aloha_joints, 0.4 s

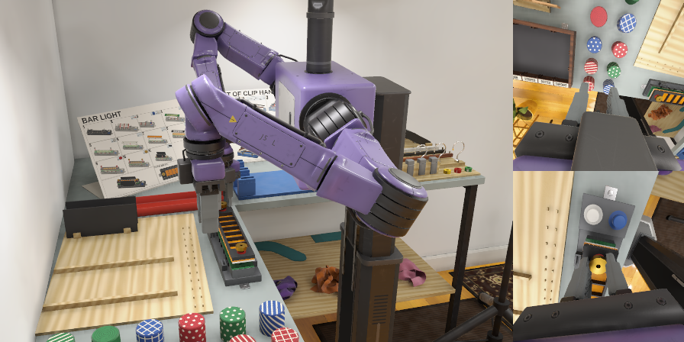R joints 128 22 37 140 -79 -49 -4, 289 -117 922, 1 0 -100, -88 -48 -1, 25. L joints 145 100 59 124 -20 -152 97, 350 420 1133, 0 0 -100, 10 -99 0, 32. Torso joints 816. Base. Camera 378 1251 1540, -13 -93 -36, -99 14 -1
[2.538, 1.753, 1.025, 2.165, -0.352, -2.651, 1.695, 0.34, 2.229, 0.386, 0.652, 2.446, -1.382, -0.851, -0.063, 0.27, 0.816, 0.000, 0.000, 0.000]

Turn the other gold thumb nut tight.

[2.539, 1.761, 1.022, 2.168, -0.359, -2.650, 1.691, 0.34, 2.298, 0.288, 0.608, 2.444, -1.360, -0.726, 0.954, 0.21, 0.818, 0.000, 0.000, 0.000]
